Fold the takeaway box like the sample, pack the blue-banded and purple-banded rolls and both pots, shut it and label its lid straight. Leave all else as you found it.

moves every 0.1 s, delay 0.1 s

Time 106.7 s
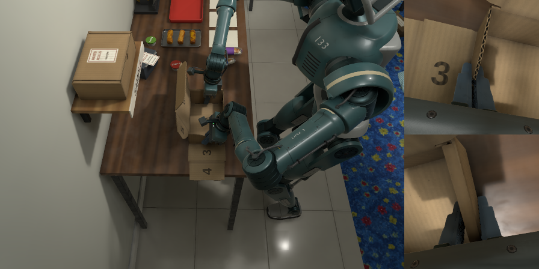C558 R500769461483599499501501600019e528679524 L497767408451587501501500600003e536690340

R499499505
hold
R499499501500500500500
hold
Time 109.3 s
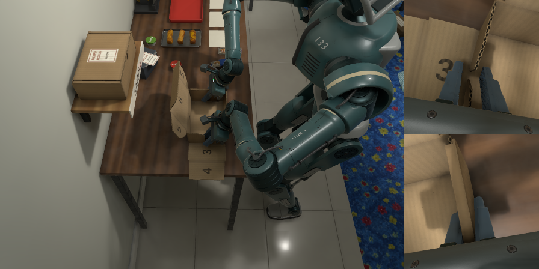C558 R497768462448585501502500600009e529683526 L500763408452587501502499600025e537689339

L511461469509502492500
R499501500 L505469455514503488500
L500479448517504485500
L497482446518504485500
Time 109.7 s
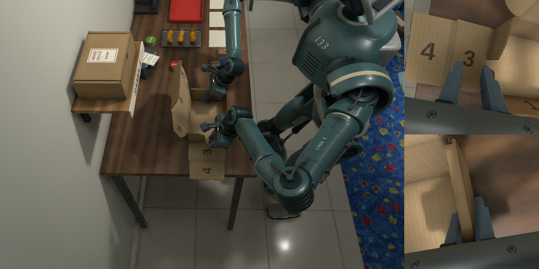C558 R497768462447585501502500600009e529683526 L504747392464592517504483598025e550677321

L496483447518503486497
L497491449517503487496
L498503451514503489500
L499516464508502493497
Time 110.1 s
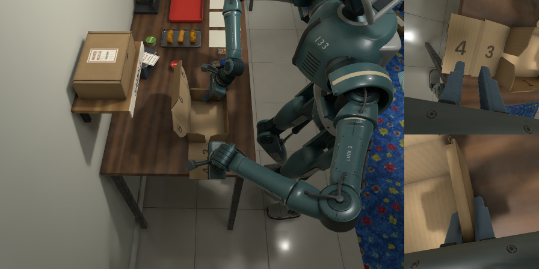C558 R497768462447584501502500600009e529683526 L503742369483589542502457590021e572673308

L499524478
L500518491500501500497
hold
L500501500500500500497
